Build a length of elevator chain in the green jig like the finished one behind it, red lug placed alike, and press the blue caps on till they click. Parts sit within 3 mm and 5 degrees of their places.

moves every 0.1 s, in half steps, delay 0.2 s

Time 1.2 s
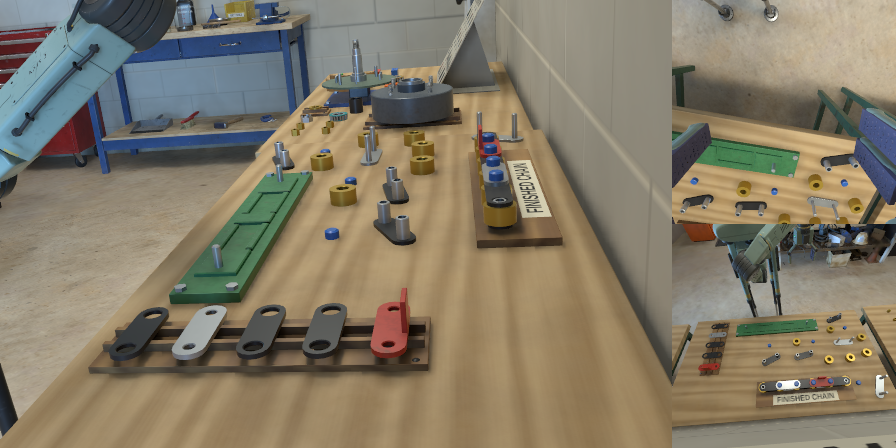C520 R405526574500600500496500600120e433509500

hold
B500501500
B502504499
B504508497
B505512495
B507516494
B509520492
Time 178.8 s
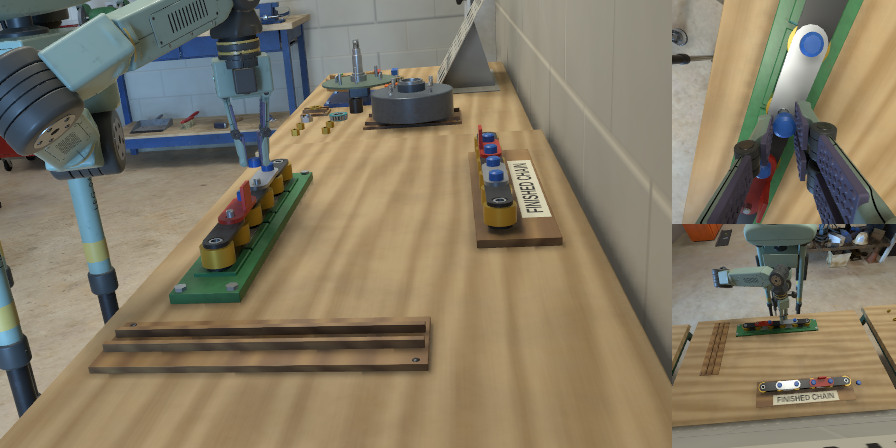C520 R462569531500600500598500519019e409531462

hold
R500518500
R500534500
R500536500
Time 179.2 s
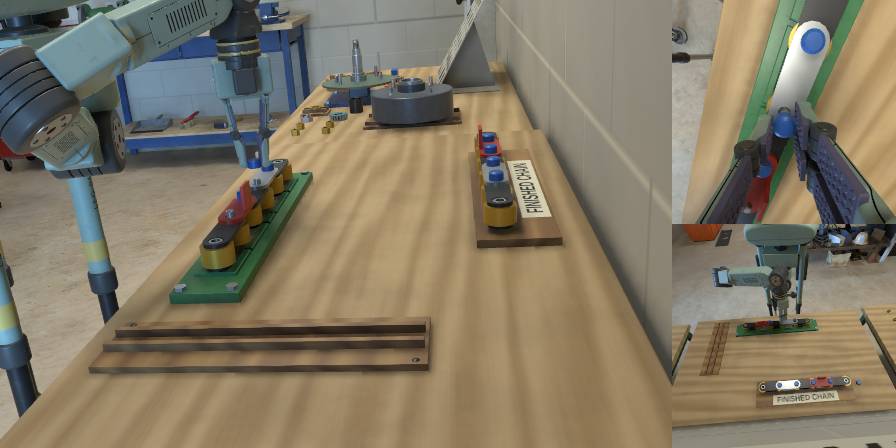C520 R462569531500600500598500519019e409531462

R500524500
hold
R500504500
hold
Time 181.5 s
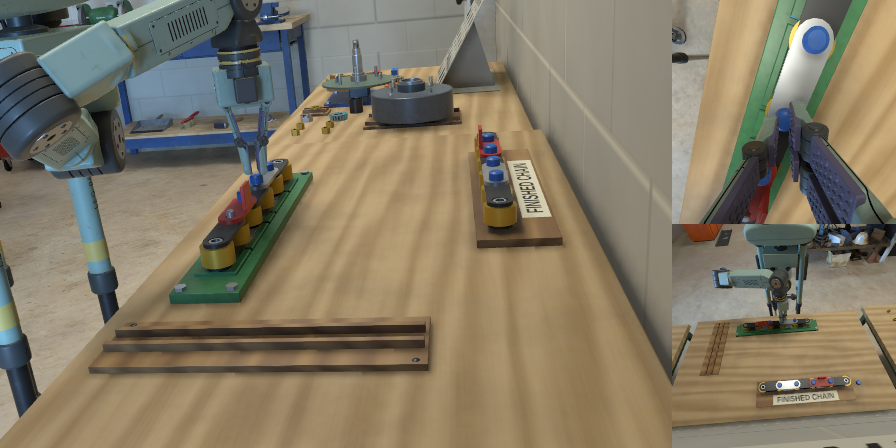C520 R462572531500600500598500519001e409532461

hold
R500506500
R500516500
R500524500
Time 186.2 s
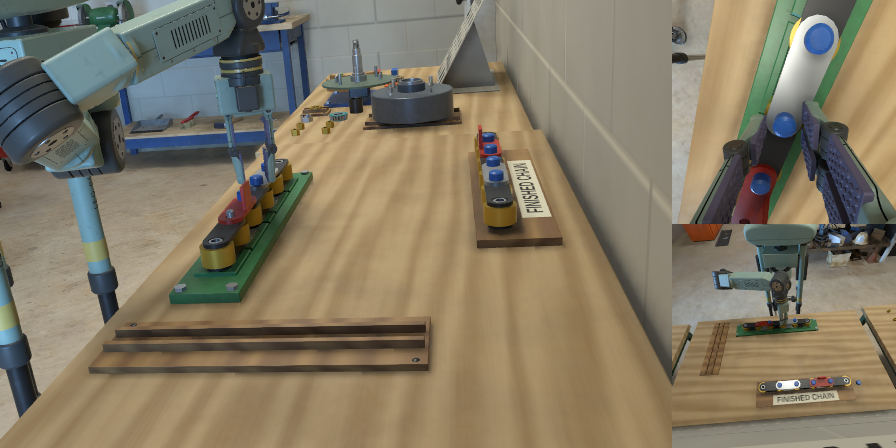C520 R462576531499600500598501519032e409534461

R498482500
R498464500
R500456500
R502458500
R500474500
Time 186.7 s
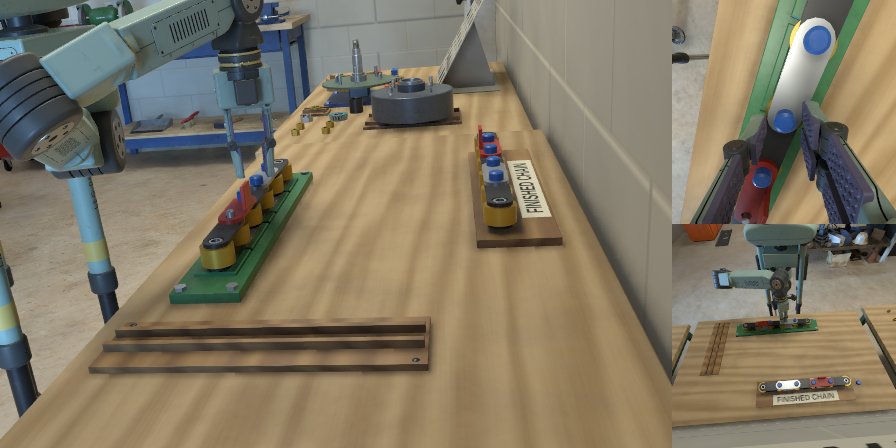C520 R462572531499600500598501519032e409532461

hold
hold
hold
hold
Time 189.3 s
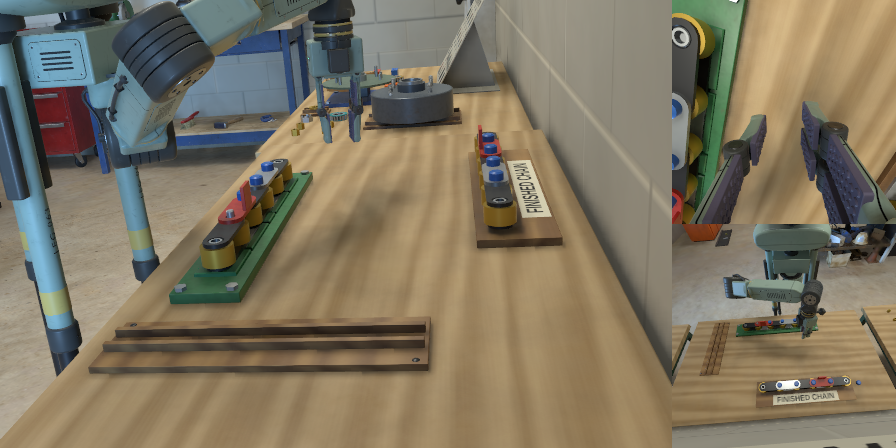C520 R501569557499600499599501511032e453522486

R594510567502510498500
R594510567500512498500
R597512569502512498500
R596510567501510496500
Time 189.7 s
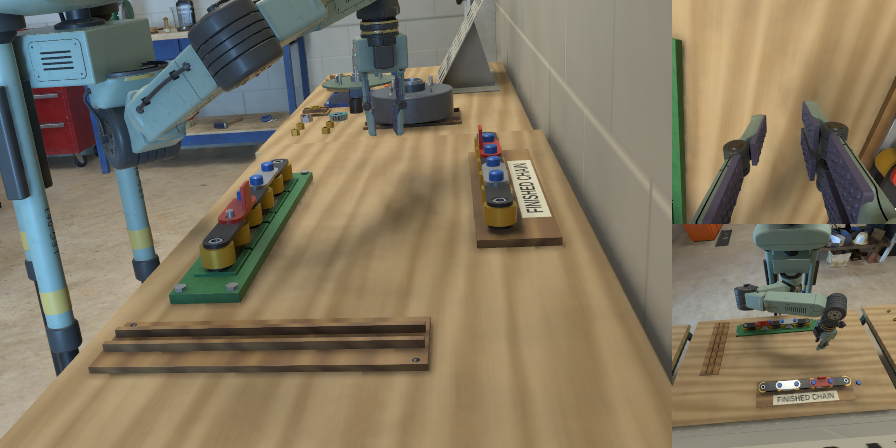C520 R520571571498600500600502503032e472524500

R596510567501510496500
R597510569500512498500
R597512569500512498500
R596514567502512498500
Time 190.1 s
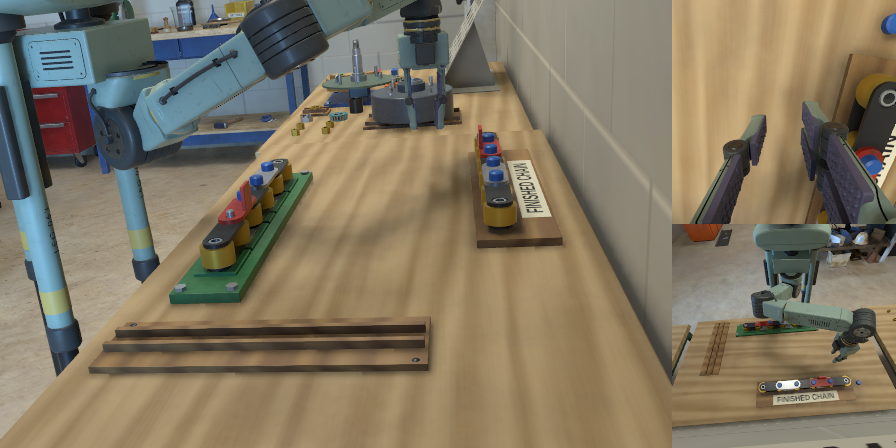C520 R537572582499600500600501497032e482525512

R592520564502510498500
R587528561502510498500
R570542550499508496500
R543548529499506496500
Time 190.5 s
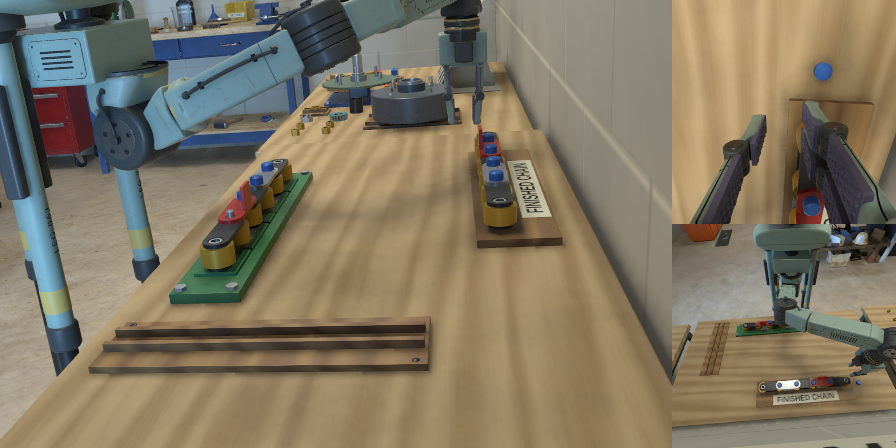C520 R556575596499600500599501489032e494529533

R519532512
R507514503
hold
R500500500
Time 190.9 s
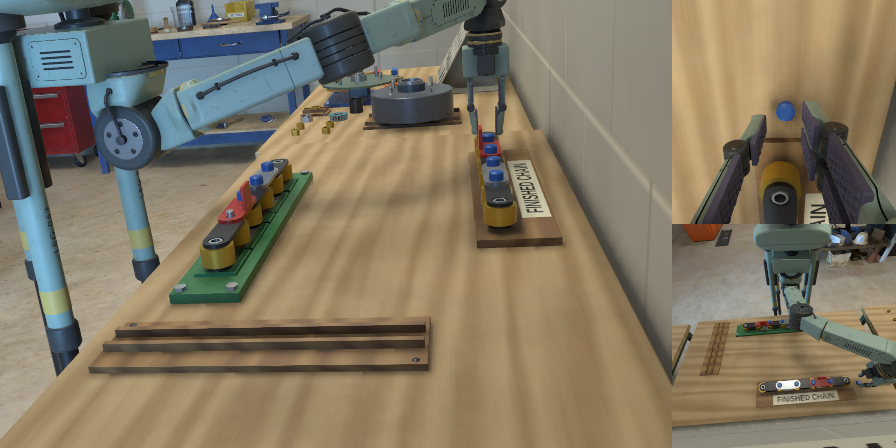C520 R566583603500600500599500484032e498534545

R500502500
R500518500
R500536500
R500542500
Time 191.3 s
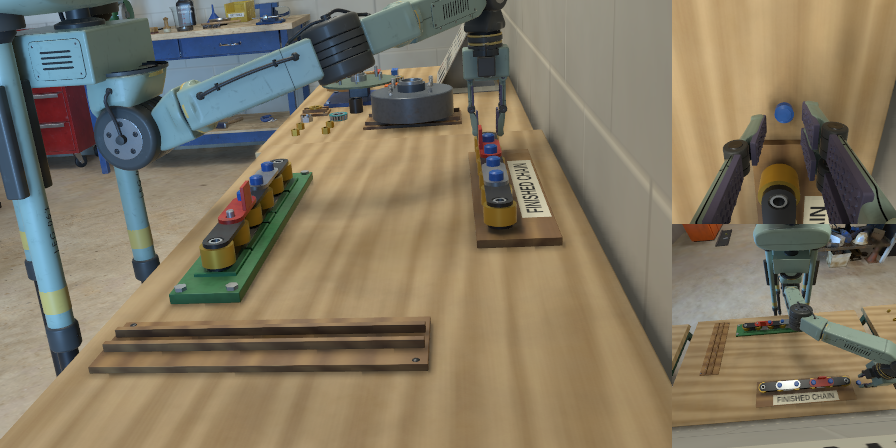C520 R566584603500600500599500484032e498534545

R500534500
R500518500
hold
hold
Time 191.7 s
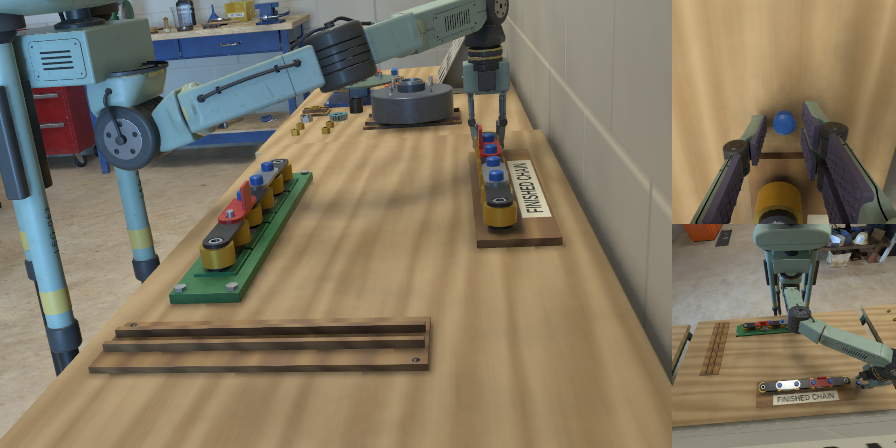C520 R566591603500600500599500484032e499538543

hold
hold
R500500500500500500468
hold
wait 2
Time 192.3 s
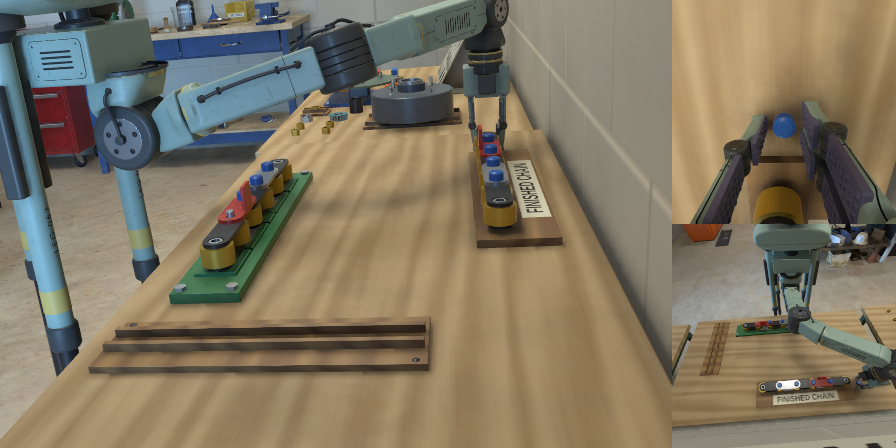C520 R566591603500600500599500484029e499538543

hold
hold
hold
hold
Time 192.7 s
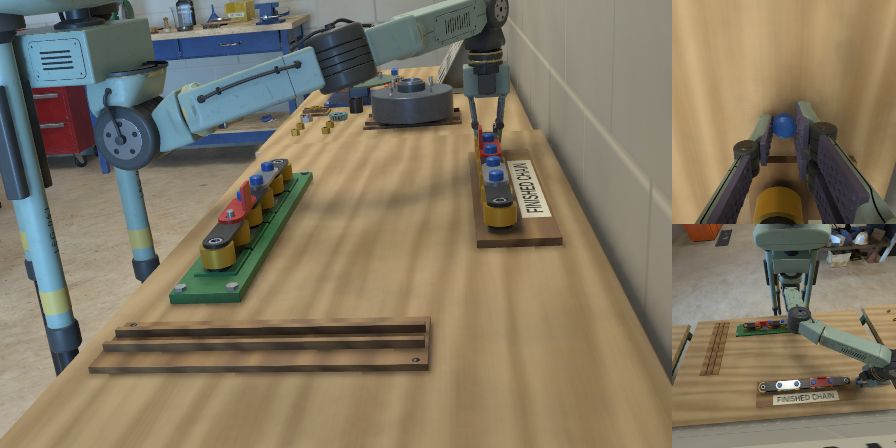C520 R566591603500600500599500484020e499538543

R500484498
R497458497
R487430486
R469416470500502500500
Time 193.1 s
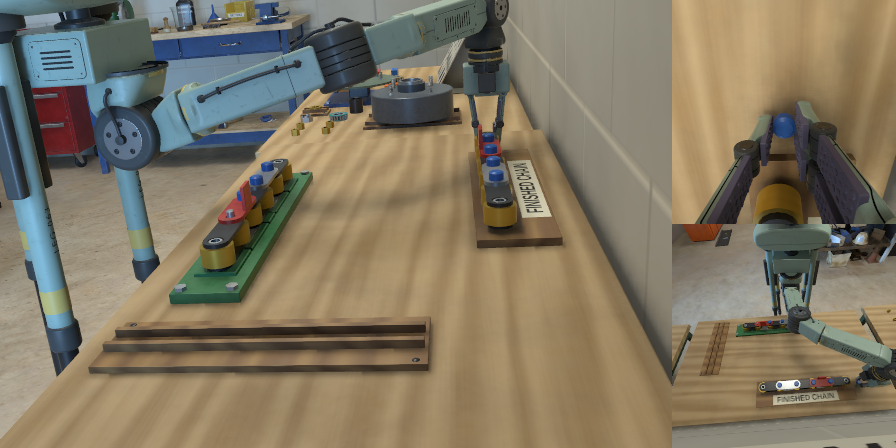C520 R566589603500600500599500484019e499538543

R450426449500504500500
R434450432500506502500
R424472422500508502500
R417484418500508502500
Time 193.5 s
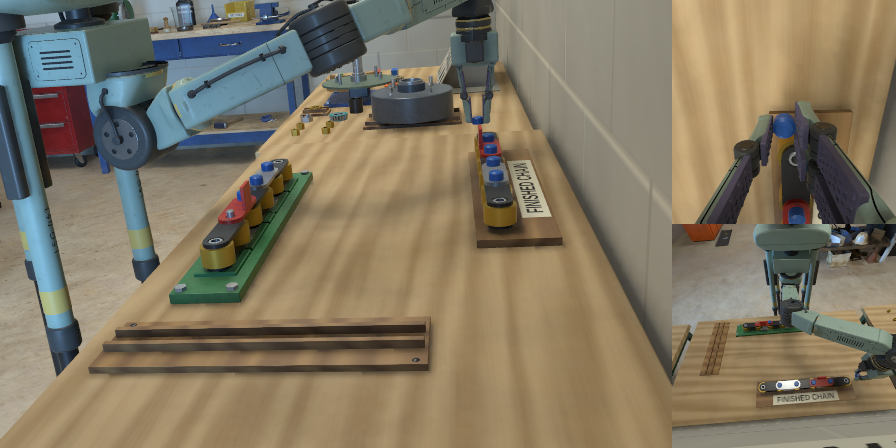C520 R559574596501600500598499482019e495529536

R417490418500508502500
R417494420499508504500
R419494419499508504500e441514408
R419492417501508504500e440522413
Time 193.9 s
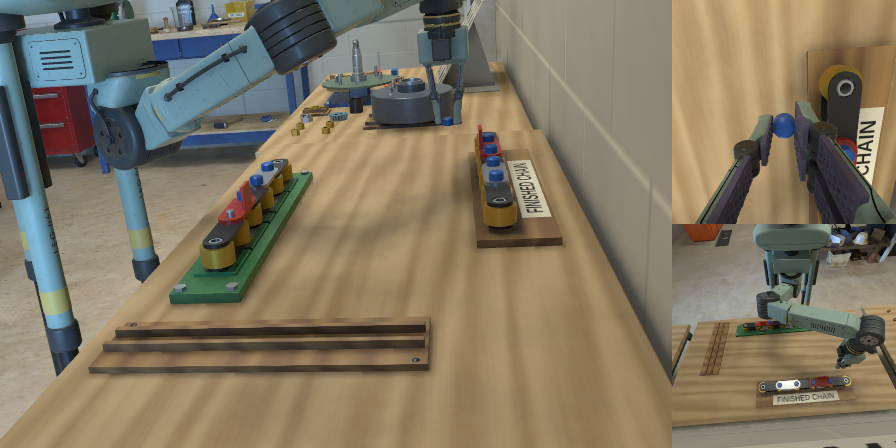C520 R540571577501600500597499476019e480523510

R418492415500508502500e430516415
R417492418500508502500e420502423
R417492420498506502500
R419494419498506502500
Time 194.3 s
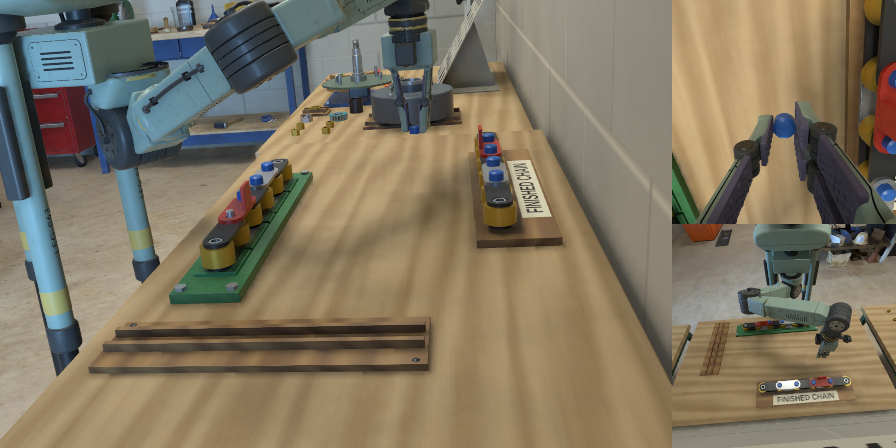C520 R526569563501600500596499472019e470526497

R416494416500508502500
R417492418500508502500e394504445
R419492417500508502500e390502454
R416492416500508502500e387510459
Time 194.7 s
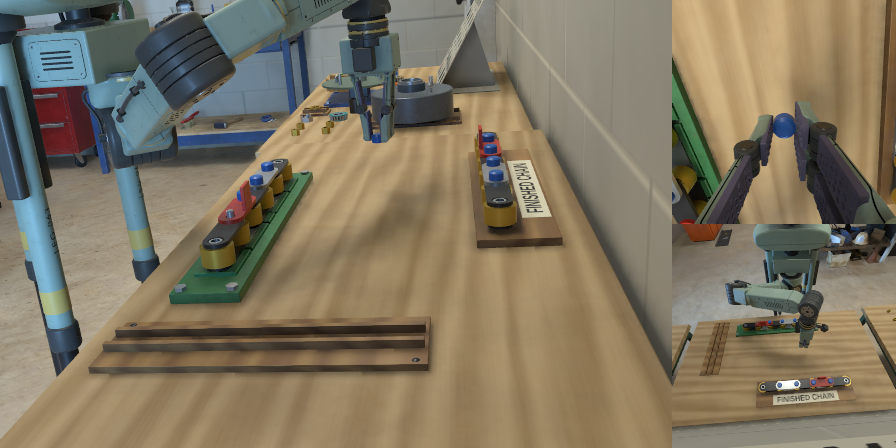C520 R509568546501600500594499467019e451527483

R416492416500508502500
R417492418500508502500
R419492419498508502500e380508485
R419492419498508502500e364486503
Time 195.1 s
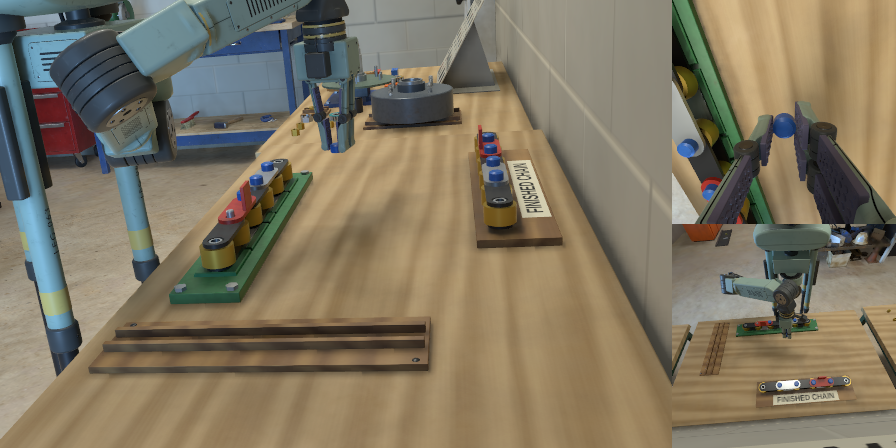C520 R490566527501600500592499461019e423531472

R416492416500508502500e361490512
R419492417500506502500e365494521
R419492417500506502500e375502527
R417492418498508502500e378494541
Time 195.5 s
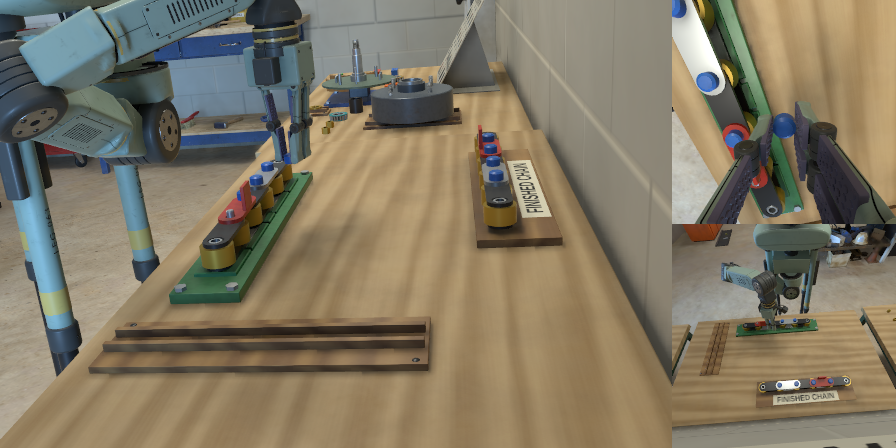C520 R476564513501600500590499457019e402530473

R427498428500508500500e400504538
R442508441e418498538
R463512461500504502500e445492530
R482506481498502502500e474488520
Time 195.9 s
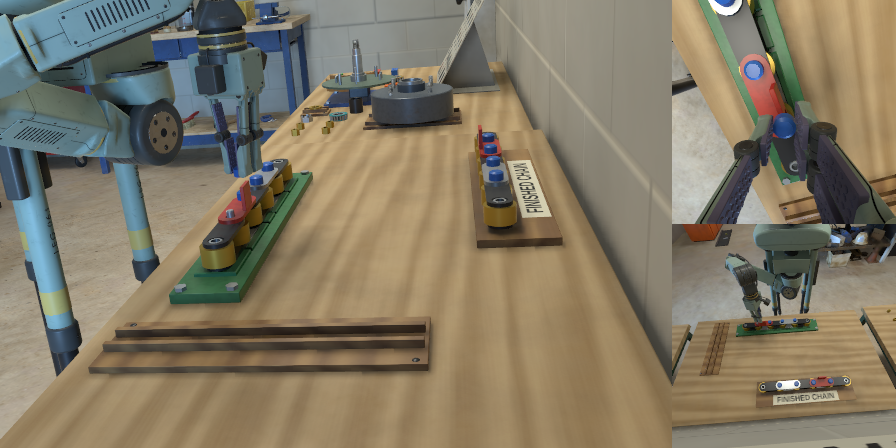C520 R459564496501600501588500452019e373530481

Re493494508
hold
hold
R500522500
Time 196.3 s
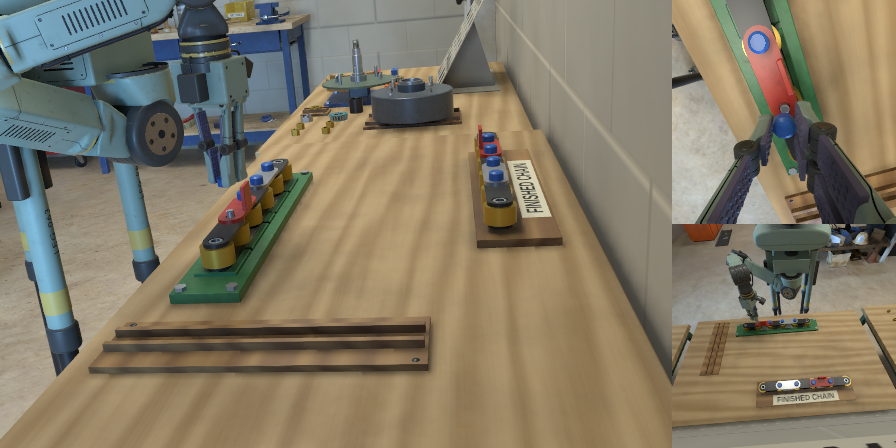C520 R456565494500600500588500452019e370529484

R502544500
R502550500
R500538500
R500528502
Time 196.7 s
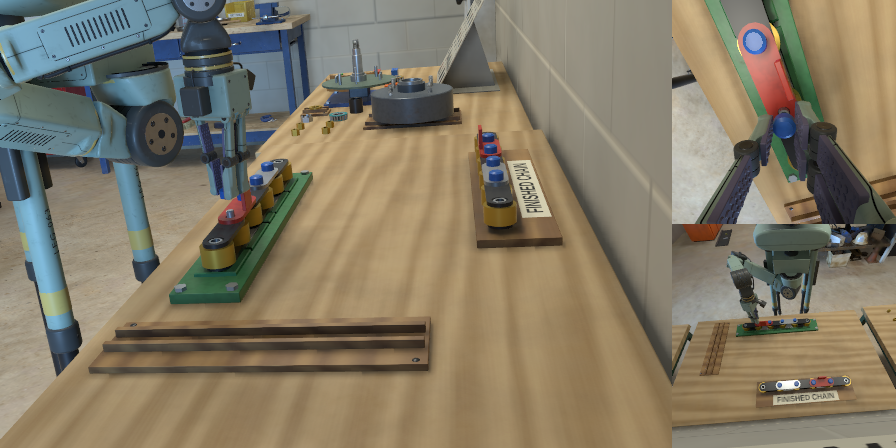C520 R456570494500600500588501452019e370531483

R500520500
R500510500
hold
hold
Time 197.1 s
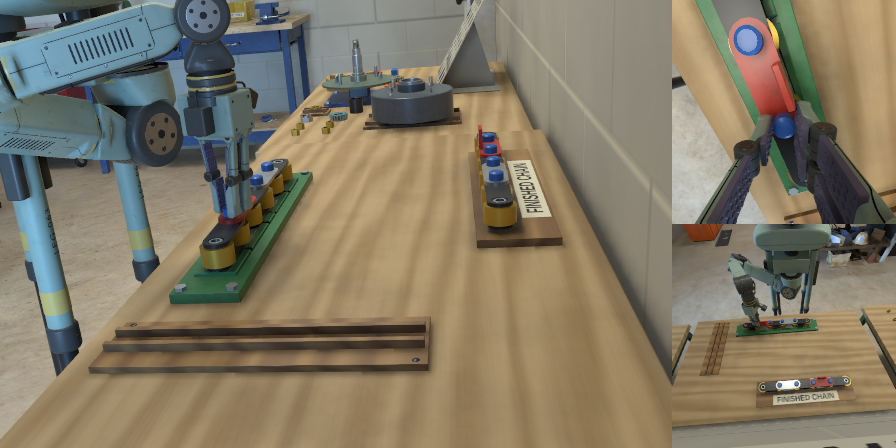C520 R456576494500600500588500452019e369534482

R500502500500500500510
R500502500500500500507
hold
hold
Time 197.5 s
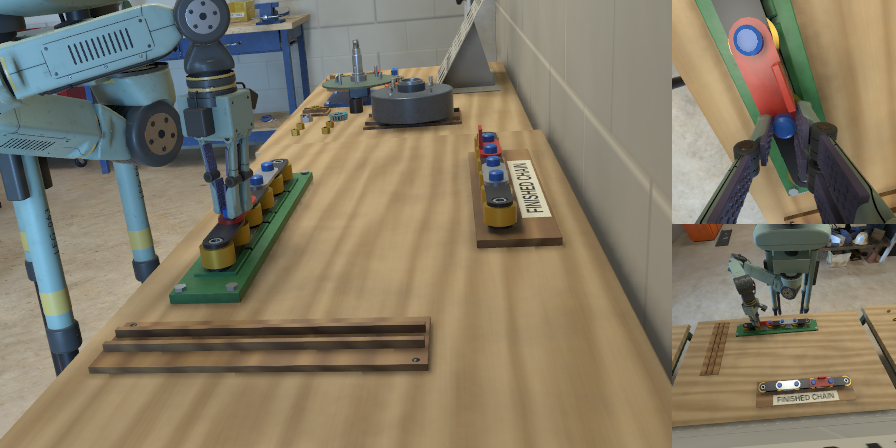C520 R456576494500600500588500452025e369534482

R500498500
R500486500
R500476500
R500482500
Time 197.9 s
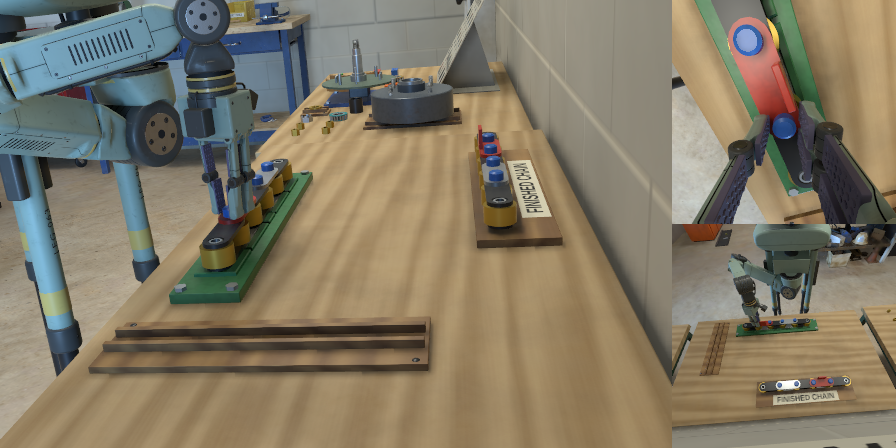C520 R456576494500600500588500452027e369534482

R500492500
hold
hold
R500500500500500500474
hold
